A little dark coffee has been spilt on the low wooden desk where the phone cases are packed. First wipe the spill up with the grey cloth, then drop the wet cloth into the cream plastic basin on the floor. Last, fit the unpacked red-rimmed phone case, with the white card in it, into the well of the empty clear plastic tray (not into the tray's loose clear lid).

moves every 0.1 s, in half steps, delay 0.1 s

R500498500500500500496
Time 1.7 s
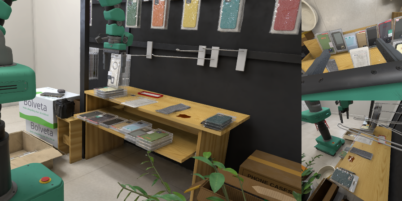C514 R459544544501600500422500563110e429431520

R511504501502500499500
R528512506505502496488
R551524510509504493500
R574536516513504490491
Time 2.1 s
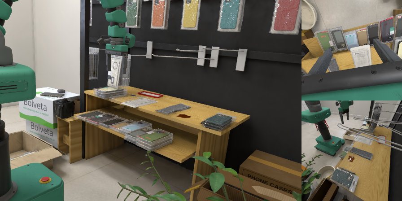C514 R465548546503600504423500564098e434435519

R589542519513504487500
R593544521514504486491
R592546519516504485500
R595544519518504484491
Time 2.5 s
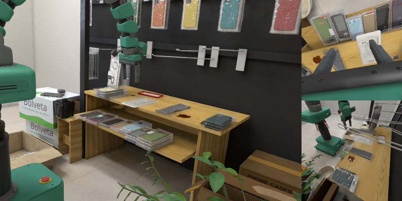C514 R485558550511598513425500566080e447446518

R597546520518504484500
R595544519516506485492
R595546519516506485500
R593544521515504483495
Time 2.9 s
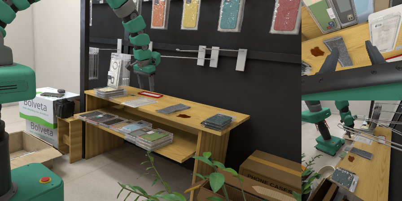C514 R506568554521595523428499569063e459461516

R592548519513504484500
R591548518511502488500
R588552514510502490500
R581550512
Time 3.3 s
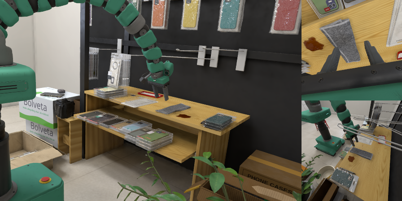C514 R526580558528591530429499570058e468479517

R564540510504502492500
R543528509503502495497
R522516505
R511502504500500497497
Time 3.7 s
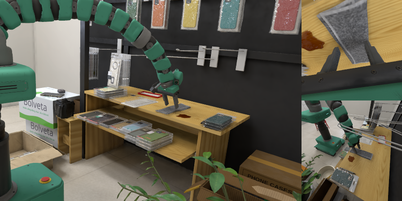C514 R536588559530590531429499571055e472492519

hold
hold
R497498500
hold
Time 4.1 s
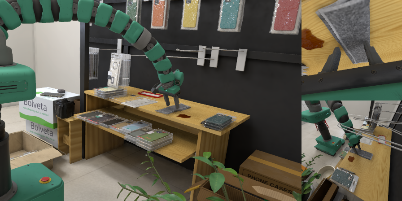C514 R537587559531590531429500571055e472492519

hold
hold
hold
hold
